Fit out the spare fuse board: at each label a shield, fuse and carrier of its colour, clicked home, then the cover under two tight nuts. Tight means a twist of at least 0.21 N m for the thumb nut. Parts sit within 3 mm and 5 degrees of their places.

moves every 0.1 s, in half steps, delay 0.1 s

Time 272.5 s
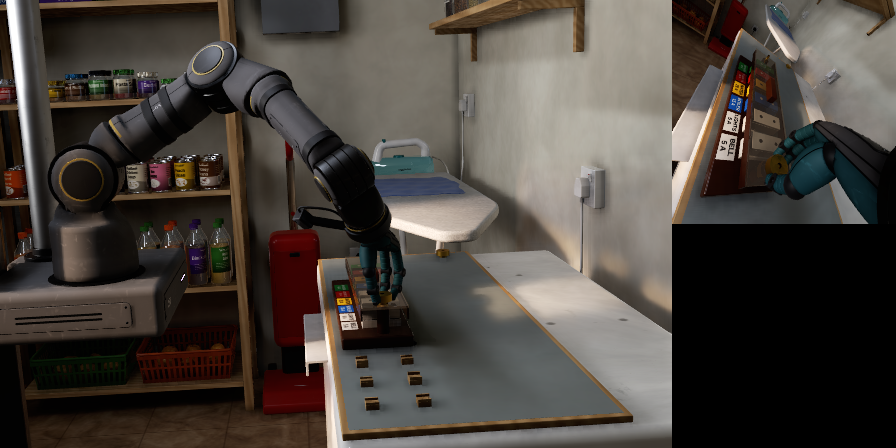C510 R512577528500600500556500583020t513522604i520555605m504555605e455497559

R500498500500528500500
R500498498500528500500
R500498498500528500500
R500500498500528500500t504519494
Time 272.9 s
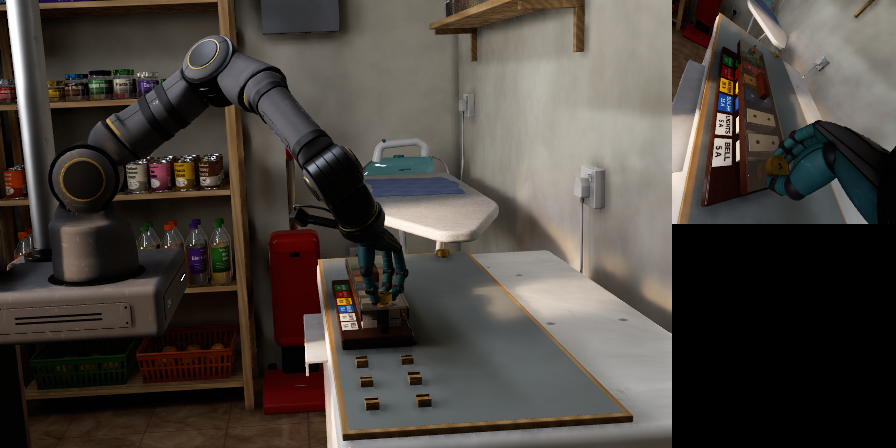C510 R512577528500600500568500573020t511522604i520555605m504555605e454494561

R500500498500528500500t505522493i498489497m500489496
R500500498500528500500t505525491i498488496m500488495
R500500498500528500500t506527489i497487495m500486494e491492521
R500500498500524500500i497486495
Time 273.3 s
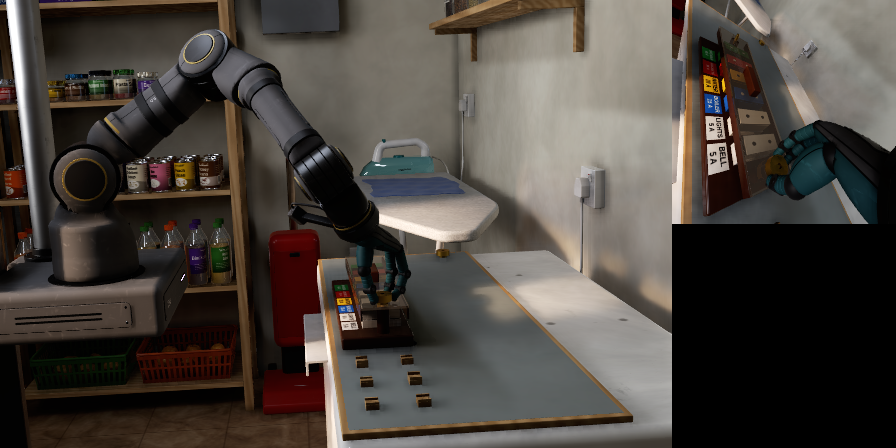C510 R512577528500600500578499562019t511523604i521555605m504554605e452492563

R500498500500520500500
R500498498500514500500
R500498498500512500500
R500500498500510500500
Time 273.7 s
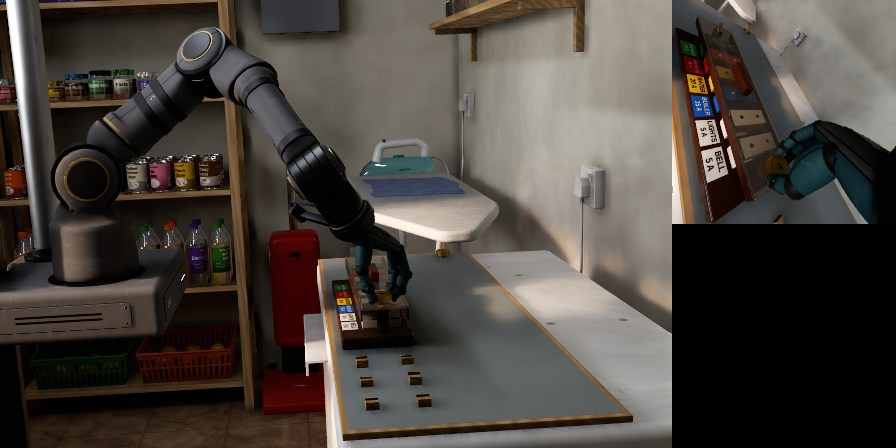C510 R512577528500600500585499552019t511523604i520555605m504555605e451491565

R500500498500510500500
R500500498500512500500
R500500498500518502500
R500498498500520502500
